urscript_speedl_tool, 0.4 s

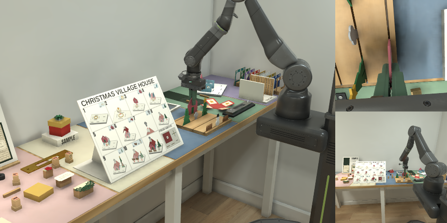R 132 657 1929, 0 100 0, -79 0 61, 2. Base. Camera 1580, 1 34 94, 100 -2 0

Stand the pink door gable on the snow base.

speedl(in_tool([-0.003, -0.001, -0.046, 0.00, 0.00, 0.00]), a=5)
rq_move(255)
set_base([0.000, 0.000, 0.000])
